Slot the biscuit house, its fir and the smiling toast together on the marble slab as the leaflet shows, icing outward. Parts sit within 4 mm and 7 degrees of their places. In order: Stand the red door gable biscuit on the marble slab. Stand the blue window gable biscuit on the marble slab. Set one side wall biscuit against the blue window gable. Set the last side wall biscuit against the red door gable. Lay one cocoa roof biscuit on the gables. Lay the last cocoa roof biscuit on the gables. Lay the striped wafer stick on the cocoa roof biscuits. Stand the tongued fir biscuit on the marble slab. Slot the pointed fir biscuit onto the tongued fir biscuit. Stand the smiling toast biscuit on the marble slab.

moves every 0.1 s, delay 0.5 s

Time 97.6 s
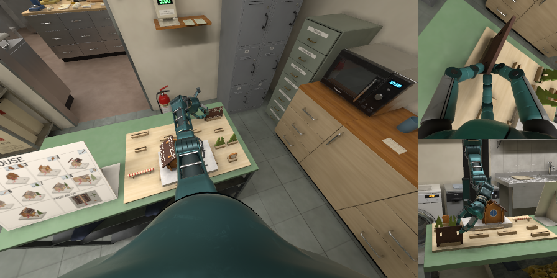C554 R500649411560576523535501406009t500484653i509505653m491505653e487604317

Rt500510496
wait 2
R500497500
R500491500e501493499
R500484500e501485499
R500477500e501480500
R500475499e500481500
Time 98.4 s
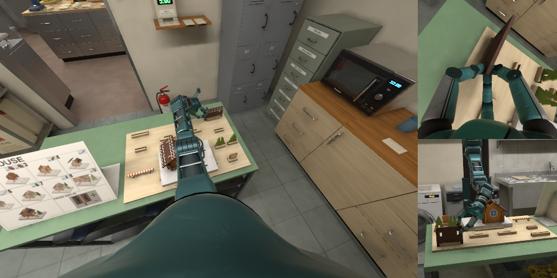C554 R500649411560576523535501406003t500485653i507504652m494504652e487604317

R500477499e500481499
R500481500i489494493e500480499
R500481500e500480500
R500480500e500481500
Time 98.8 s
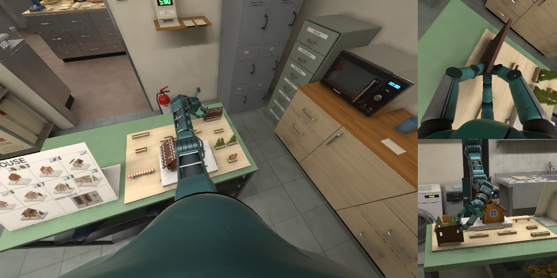C554 R500648411560576523535501406003t500485653i507504652m494503652e487604317

R500481500e500481500
R500483500e500481500
R500487500e501481500
Re501489499
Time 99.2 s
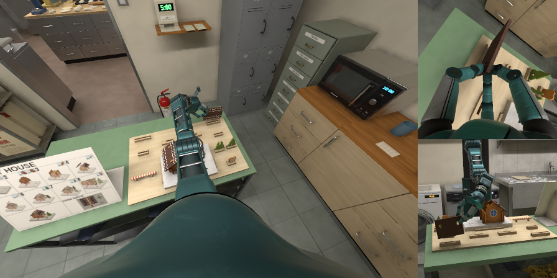C554 R500647411560576523535501406003t500485653i506504652m494503652e487604317

hold
hold
hold
hold
